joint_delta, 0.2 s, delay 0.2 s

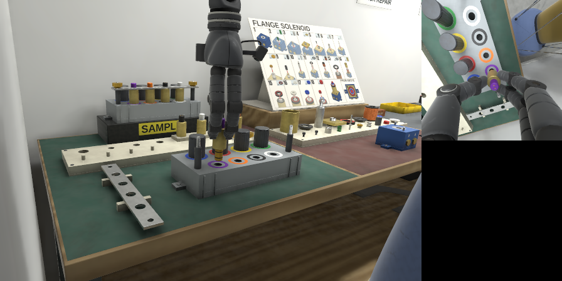R joints 121 15 -107 125 -64 21 43, 533 67 128, -3 1 -100, -92 39 3, 14, tips 0 -18 176, 15 20 178, -15 17 178. Torso joints 606. Base. Camera 55 386 268, 81 -51 -28, -52 -85 4

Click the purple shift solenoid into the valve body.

R493496495494499499495486t500530484i500473488m500476489 B500500500
